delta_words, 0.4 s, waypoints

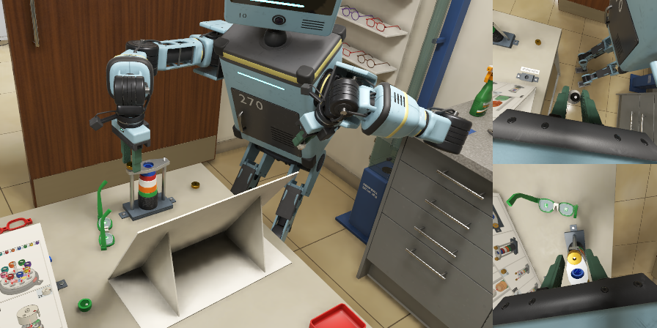R -219 719 1067, 1 100 1, -66 0 75, 40. L 227 646 1148, -30 85 43, 82 -1 58, 23. Base. Camera 888, 6 54 84, 99 -12 0

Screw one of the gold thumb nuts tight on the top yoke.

R left 1 cw 14 close 28 L right 0 close 9
